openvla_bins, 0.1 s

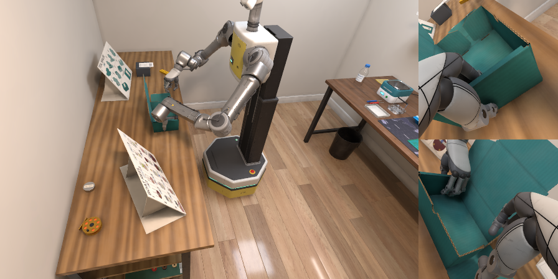R -255 -324 1596, -15 78 60, -65 38 -66, 22, tips 15 24 122, 17 77 124, 7 47 80, -11 43 71. L -283 -69 1492, -6 72 69, 22 68 -69, 3, tips 18 -46 131, 23 -66 134, 6 -66 133, -12 -66 131. Base. Camera 1022, 6 -72 -69

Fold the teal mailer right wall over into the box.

128 128 128 128 128 128 59 128 127 130 128 130 131 128 128 130 128 128 128 128 128 128 128 128 128 0 128 128 128 128 128 128 128 128 128 128 128 128 128 128 128
